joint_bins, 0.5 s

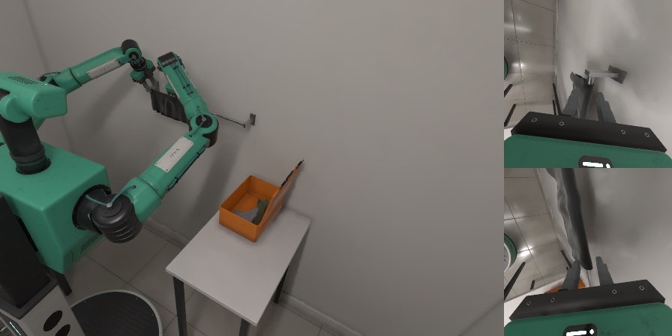R joints 104 9 -79 63 74 -95 -32, 759 -19 445, 43 -4 -90, 90 -9 43, 31. L joints 101 27 -73 71 -104 94 -55, 773 178 448, 42 -4 -91, 90 -10 42, 33. Torso joints 654. Base. Camera -322 -751 1063, 75 25 -61, 39 -92 10

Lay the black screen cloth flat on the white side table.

124 127 127 125 125 132 126 72 124 126 126 122 125 122 124 76 128 128 128 128
